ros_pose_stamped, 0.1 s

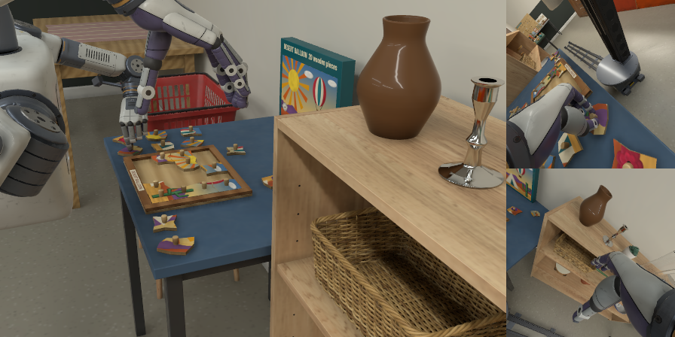R 278 -332 419, 0 0 -100, 100 0 0, 96, tips 15 -12 123, 21 106 124, 4 106 125, -13 107 122, -28 104 102. L 325 529 25, 0 0 -100, 26 97 0, 1, tips 15 -34 125, 16 -57 126, 7 -44 72, -10 -40 64, -21 -40 58. Camera 108 -967 624, 34 84 -42, 93 -37 0
right_pose: {position: {x: 0.2778, y: -0.3324, z: 0.4190}, orientation: {x: -0.707, y: -0.707, z: 0.000, w: 0.001}}
right_gripper: {position: 0.0960}
right_thumb: {thumb_x: 0.0150, thumb_y: -0.0121, thumb_z: 0.1231}
right_index: {index_x: 0.0211, index_y: 0.1057, index_z: 0.1242}
right_middle: {middle_x: 0.0039, middle_y: 0.1063, middle_z: 0.1253}
right_ring: {ring_x: -0.0125, ring_y: 0.1067, ring_z: 0.1216}
right_little: {little_x: -0.0281, little_y: 0.1044, little_z: 0.1022}
left_pose: {position: {x: 0.3251, y: 0.5290, z: 0.0251}, orientation: {x: -0.131, y: -0.991, z: -0.001, w: 0.001}}
left_gripper: {position: 0.0015}
left_thumb: {thumb_x: 0.0149, thumb_y: -0.0336, thumb_z: 0.1247}
left_index: {index_x: 0.0160, index_y: -0.0565, index_z: 0.1259}
left_middle: {middle_x: 0.0066, middle_y: -0.0437, middle_z: 0.0722}
left_ring: {ring_x: -0.0097, ring_y: -0.0401, ring_z: 0.0641}
left_little: {little_x: -0.0213, little_y: -0.0395, little_z: 0.0581}

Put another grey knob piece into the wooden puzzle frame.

right_thumb: {thumb_x: 0.0149, thumb_y: -0.0120, thumb_z: 0.1231}
right_index: {index_x: 0.0211, index_y: 0.1056, index_z: 0.1243}
right_ring: {ring_x: -0.0126, ring_y: 0.1067, ring_z: 0.1216}
left_pose: {position: {x: 0.3250, y: 0.5290, z: 0.0291}, orientation: {x: -0.132, y: -0.991, z: -0.001, w: 0.001}}
left_gripper: {position: 0.0000}
left_thumb: {thumb_x: 0.0159, thumb_y: -0.0436, thumb_z: 0.1221}
left_index: {index_x: 0.0177, index_y: -0.0466, index_z: 0.1228}
left_middle: {middle_x: 0.0066, middle_y: -0.0437, middle_z: 0.0694}
left_ring: {ring_x: -0.0097, ring_y: -0.0401, ring_z: 0.0612}
left_little: {little_x: -0.0205, little_y: -0.0405, little_z: 0.0558}
